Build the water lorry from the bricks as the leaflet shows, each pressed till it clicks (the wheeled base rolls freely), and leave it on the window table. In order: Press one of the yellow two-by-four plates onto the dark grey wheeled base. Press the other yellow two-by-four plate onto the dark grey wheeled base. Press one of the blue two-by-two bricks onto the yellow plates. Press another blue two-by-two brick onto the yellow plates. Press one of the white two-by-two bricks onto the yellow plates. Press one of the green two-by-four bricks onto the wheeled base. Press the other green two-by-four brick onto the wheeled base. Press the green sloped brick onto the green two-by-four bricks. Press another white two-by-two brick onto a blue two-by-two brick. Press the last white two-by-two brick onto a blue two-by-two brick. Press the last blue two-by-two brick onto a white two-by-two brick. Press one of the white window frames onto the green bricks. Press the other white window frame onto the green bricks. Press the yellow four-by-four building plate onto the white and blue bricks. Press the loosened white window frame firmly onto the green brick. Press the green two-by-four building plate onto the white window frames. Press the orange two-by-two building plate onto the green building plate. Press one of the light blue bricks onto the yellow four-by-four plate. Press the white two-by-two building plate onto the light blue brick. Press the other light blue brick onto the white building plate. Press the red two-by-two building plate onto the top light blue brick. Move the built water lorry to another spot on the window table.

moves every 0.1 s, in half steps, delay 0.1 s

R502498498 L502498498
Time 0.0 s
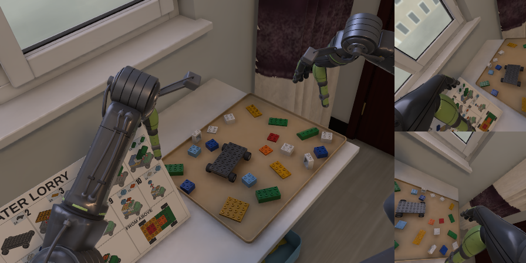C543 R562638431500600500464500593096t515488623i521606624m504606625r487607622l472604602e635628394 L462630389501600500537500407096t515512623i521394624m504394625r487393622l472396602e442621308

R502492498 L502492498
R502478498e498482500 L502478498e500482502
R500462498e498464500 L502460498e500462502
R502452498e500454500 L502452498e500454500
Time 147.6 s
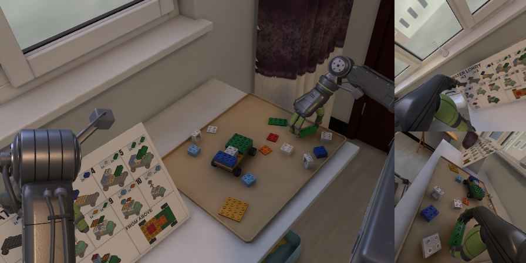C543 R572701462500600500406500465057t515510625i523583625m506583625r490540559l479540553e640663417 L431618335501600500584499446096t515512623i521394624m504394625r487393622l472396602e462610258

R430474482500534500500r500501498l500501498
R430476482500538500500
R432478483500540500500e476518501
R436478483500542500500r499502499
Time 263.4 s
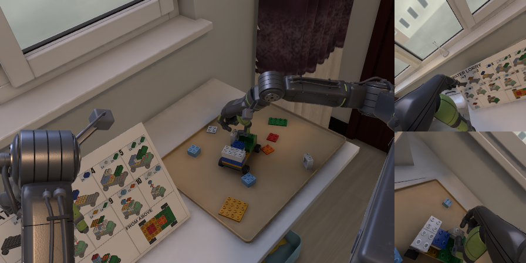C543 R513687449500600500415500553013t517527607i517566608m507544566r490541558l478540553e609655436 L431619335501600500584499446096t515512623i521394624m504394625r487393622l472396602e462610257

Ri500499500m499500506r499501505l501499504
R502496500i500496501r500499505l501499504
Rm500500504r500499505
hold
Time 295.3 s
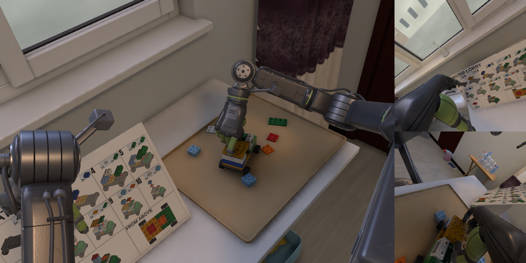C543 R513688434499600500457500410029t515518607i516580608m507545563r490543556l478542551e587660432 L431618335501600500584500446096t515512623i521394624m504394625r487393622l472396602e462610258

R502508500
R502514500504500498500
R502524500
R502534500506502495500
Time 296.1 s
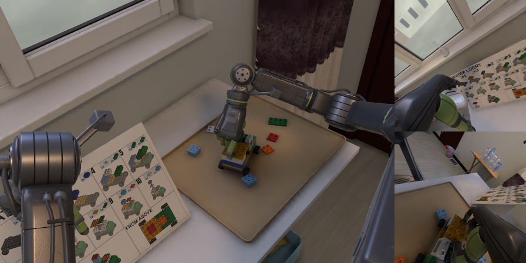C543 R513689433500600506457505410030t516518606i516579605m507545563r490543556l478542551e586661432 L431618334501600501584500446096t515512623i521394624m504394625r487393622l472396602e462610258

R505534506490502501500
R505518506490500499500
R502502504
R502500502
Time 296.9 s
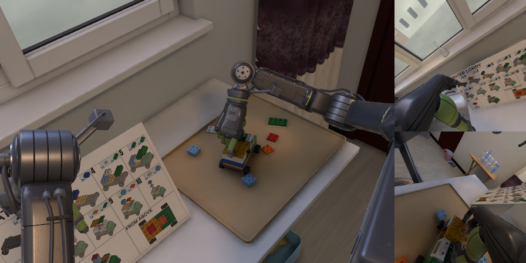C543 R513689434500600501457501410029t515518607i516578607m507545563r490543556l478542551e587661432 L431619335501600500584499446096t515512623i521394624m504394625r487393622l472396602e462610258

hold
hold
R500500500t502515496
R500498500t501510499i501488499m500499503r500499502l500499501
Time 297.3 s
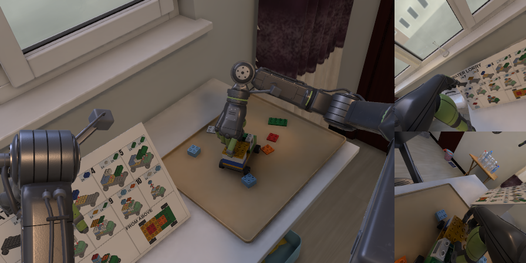C543 R513689434500600501457501410029t515518607i516578607m507545563r490543556l478542551e587661432 L431618335501600500584499446096t515512623i521394624m504394625r487393622l472396602e462610258

Rt501502502i500496503m500498507r500498506l501498505
R502496498t500496503i499503505m500499507r500499506
R502492500t500495503i499505505m500499508r500498508l500499504
R502488502t500494503i499507504m500500506
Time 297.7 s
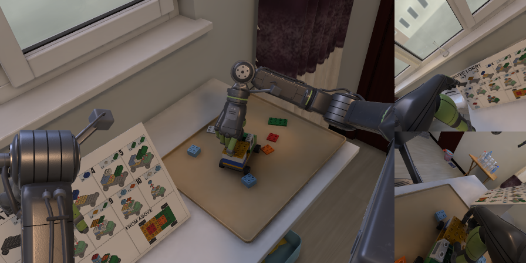C543 R513688434500600501457500410029t515516609i516577610m507544569r490542561l479540555e587660432 L431619335501600500584499446096t515512623i521394624m504394625r487393622l472396602e462610258

R509482507500502500500t499494503i499506502l500500502
R516474514500506502500t499495502i500501500
R532478533502518502500r500500501
R546488549502532500500i500498499l500500501
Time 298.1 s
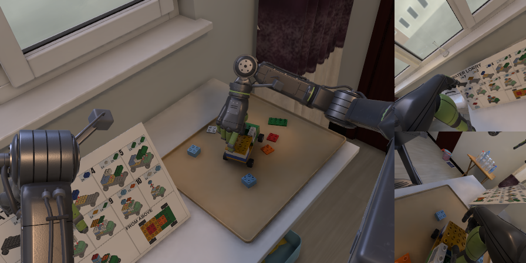C543 R515684437499600501454500411038t515510613i515583613m507543574r490540566l478540557e588659433 L431619335501600500584499446096t515512623i521394624m504394625r487393622l472396602e462610257

R550496555500540500500l500500501
R548500555500546500500t500501500
R546502553500550500500
R544502549500550500500t500502499l501499501
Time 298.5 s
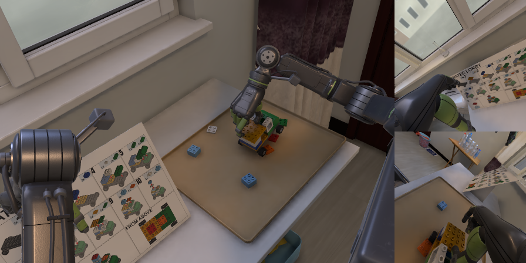C543 R526684449499600501428500431038t515510613i515582613m507543574r490540566l478540558e602658435 L431618335501600500584500446096t515512623i521394624m504394625r487393622l472396602e462610257

R543504548500550500500
R543504546500550498500
R541504546500552498500
R542506548502552500500
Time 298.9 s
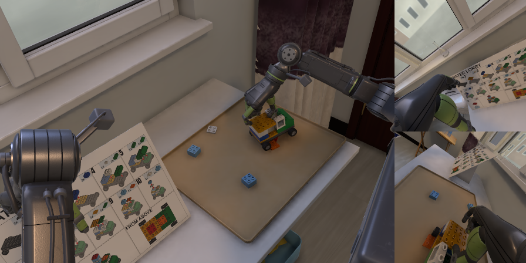C543 R535685460500600500407500463036t515512612i515582613m507543574r490540566l479539559e616656434 L431618335501600500584499446096t515512623i521394624m504394625r487393622l472396602e462610257

R543508546502550500500
R545512547500550498500
R544520549500548500500
R546530551500544500500
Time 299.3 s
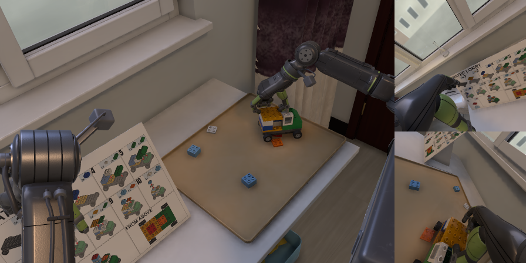C543 R544687471499600500400499502034t515513611i515582613m507543574r490540566l479539559e627654431 L431618335501600500584500446096t515512623i521394624m504394625r487393622l472396602e462610258

R548550549500538498500
R543572544500530498500
R529586529498516498500
R518596514t497493506
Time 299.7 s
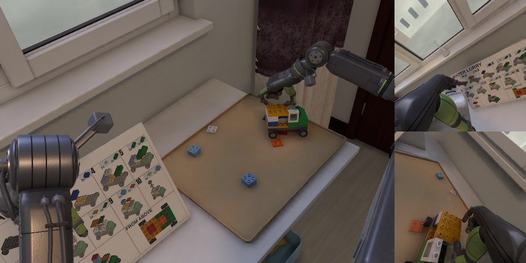C543 R552688480498600503404497528030t517518606i515583612m507543574r490540566l479539559e633654429 L431618333501600501584500446096t515512623i521394624m504394625r487393622l472396602e462610258

R497508510498500500500t497492504i501497496 L498502516
R497508510t495490505
Rt496493502
hold
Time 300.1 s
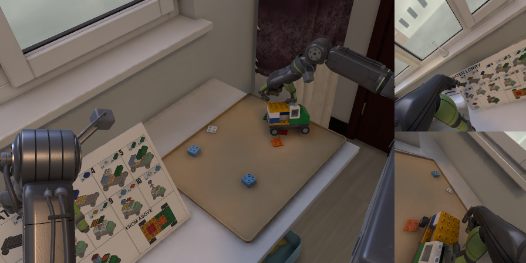C543 R552687483499600501405498530033t517513608i516579609m507543574r490540566l479539559e632653429 L431619336501600500584499446096t515512623i521394624m504394625r487393622l472396602e462610258

Rt496497503
hold
R502516498t497498502
R500514498t497499502
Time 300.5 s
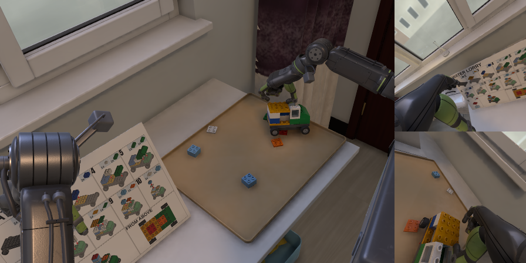C543 R552687482498600502405498530034t515513608i516579608m507543574r490540566l479539559e632653429 L431619334501600501584500446096t515512623i521394624m504394625r487393622l472396602e462611257

R500512498
R502510498t497500502
R502508496
Rt498500501
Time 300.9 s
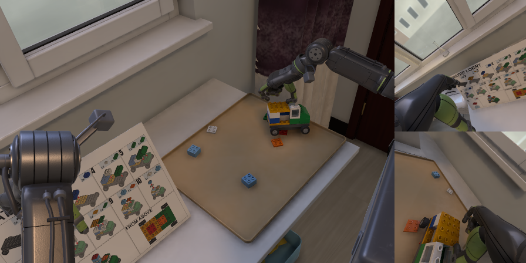C543 R552687482498600502405498530033t515513609i516579608m507543574r490540566l479539559e633653429 L431619335501600500584500446096t515512623i521394624m504394625r487393622l472396602e462611258

R502506496t499500501
hold
R500504498t500501500
hold
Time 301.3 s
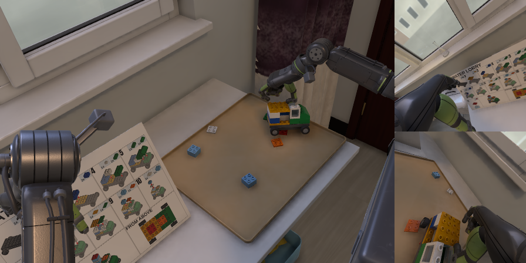C543 R552687482498600502405498530032t514514609i516579608m507543574r490540566l479539559e633653429 L431619335501600500584499446096t515512623i521394624m504394625r487393622l472396602e462611258

hold
hold
hold
hold
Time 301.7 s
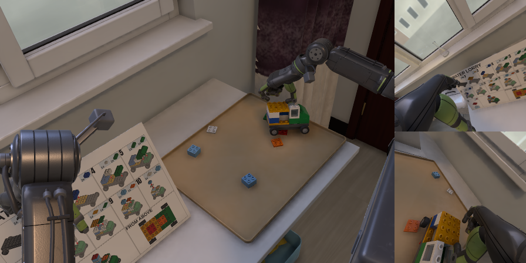C543 R552687482498600502405498530031t515515608i516579608m507543574r490540566l479539559e633653429 L431619335501600500584499446096t515512623i521394624m504394625r487393622l472396602e462611258

Rt501500500
R501504494
R501504492
R501504488
R500502484t499500500
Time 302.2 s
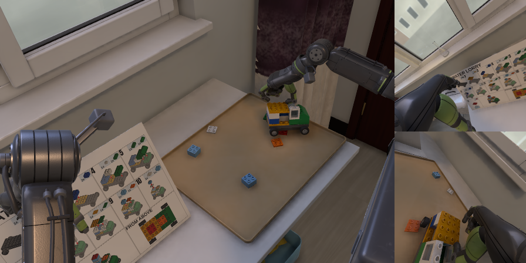C543 R552687482498600502405498530031t516515608i516579608m507543574r490540566l479539559e633653429 L431619335501600500584499446096t515512623i521394624m504394625r487393622l472396602e462611258

R500502482
R500502484
R500500484
R500500484
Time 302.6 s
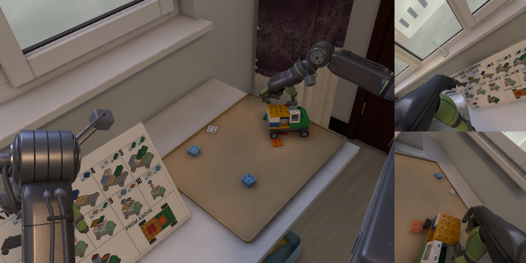C543 R552688479498600502404498529031t515515608i516579608m507543574r490540566l479539559e635654427 L431619335501600500584499446096t515512623i521394624m504394625r487393622l472396602e462611258

R500500482
R500500482
R500502484t502499500
R500502484
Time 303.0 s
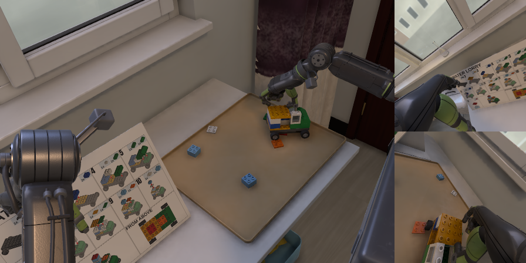C543 R552688476498600502404497529031t514515608i516579608m507543574r490540566l479539559e636654426 L431619335501600500584499446096t515512623i521394624m504394625r487393622l472396602e462611258

R501502488
R501502492t502499501
hold
Rt502499501
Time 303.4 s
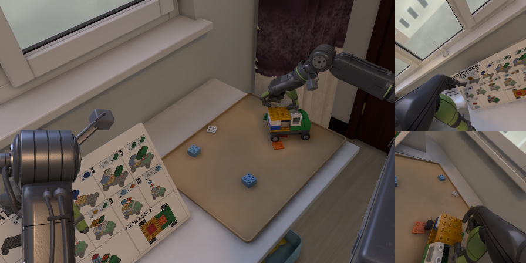C543 R552688474498600502404497529031t515515607i516579608m507543574r490540566l479539559e637655426 L431619335501600500584499446096t515512623i521394624m504394625r487393622l472396602e462611258

Rt502499501
R500500496i499500500
R500498496t502499501
R501496494t502499501
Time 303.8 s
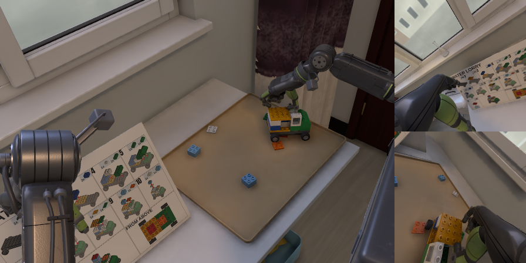C543 R552688474498600502404498529031t515515608i516579608m507543574r490540566l479539559e636655426 L431619335501600500584499446096t515512623i521394624m504394625r487393622l472396602e462611258

R501494494
R501490494
R501488494
R499488494t499501499i500499500
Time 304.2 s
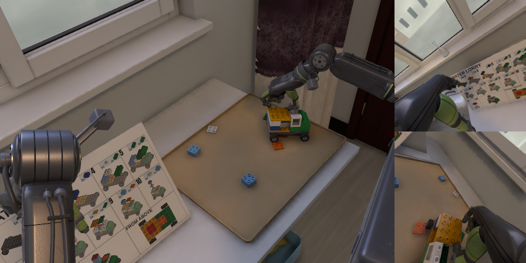C543 R552687473498600502404498529032t517514608i516579608m507543574r490540566l479539559e637655426 L431619335501600500584499446096t515512623i521394624m504394625r487393622l472396602e462611258

R500492496
Ri500499500
Rt499500500i500501500
Ri500501500
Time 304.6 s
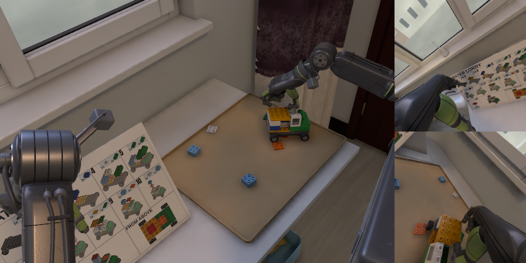C543 R552686473498600502404498529031t516515608i516578608m507543574r490540566l479539559e637654426 L431619335501600500584499446096t515512623i521394624m504394625r487393622l472396602e462611258

hold
hold
hold
R500496496
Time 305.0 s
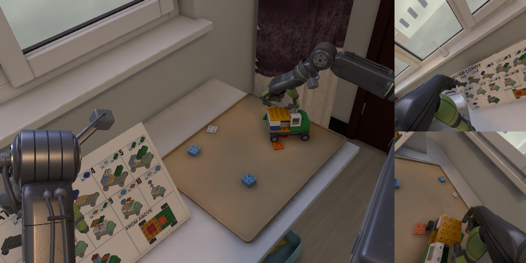C543 R552685473498600502404498529032t516515608i516579608m507543574r490540566l479539559e637654426 L431619335501600500584499446096t515512623i521394624m504394625r487393622l472396602e462611258

hold
hold
R499498492498490500500
R498498486496480500500
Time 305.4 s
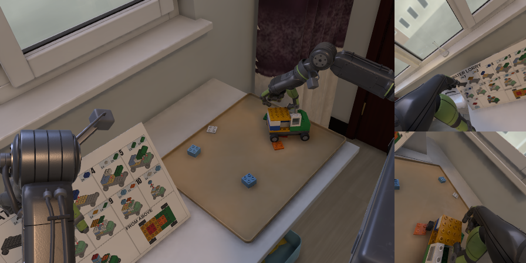C543 R551685472498600501404498528032t516515608i516579608m507543574r490540566l479539559e637654426 L431619335501600500584499446096t515512623i521394624m504394625r487393622l472396602e462611258

R498498484494476501500
R498498484492472503500
R498498484492472501500
R496498484494478501500
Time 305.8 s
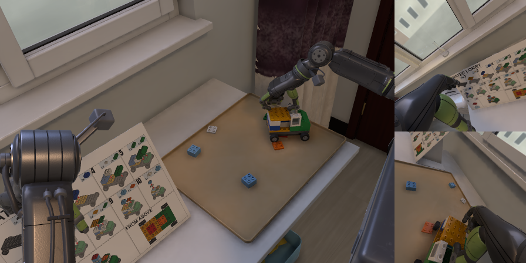C543 R551686469497600496400498509032t516515608i516579608m507543574r490540566l479539559e635653427 L431619335501600500584499446096t515512623i521394624m504394625r487393622l472396602e462611258

R499498488496488500500
hold
hold
hold
R500498500
